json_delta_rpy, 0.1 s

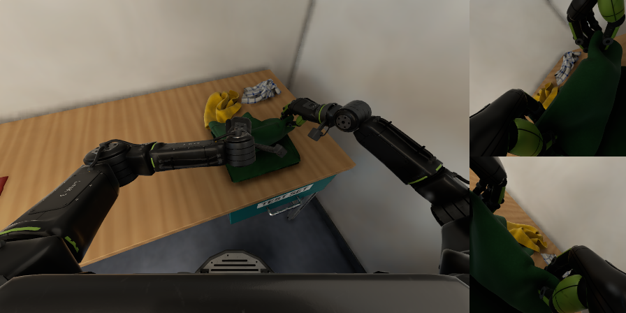R 574 -195 933, 33 16 -93, 72 60 36, 3, tips 18 43 122, 23 62 126, 5 60 125, -13 56 122, -27 56 109. L 505 -22 923, 35 9 -93, -94 10 -34, 3, tips 17 -41 123, 20 -60 126, 3 -59 125, -13 -53 122, -28 -54 109. Base. Head 0 54. Camera 97 -2 1388, 58 0 -81, 0 -100 0

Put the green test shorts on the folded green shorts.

{"right": {"position": {"x": -5.3, "y": -1.9, "z": -4.9}, "rotation": {"roll": 0.2, "pitch": -0.7, "yaw": 0.1}, "grip": 0.00}, "left": {"position": {"x": -5.9, "y": -1.6, "z": -4.9}, "rotation": {"roll": 0.3, "pitch": -0.6, "yaw": 0.4}, "grip": 0.00}}
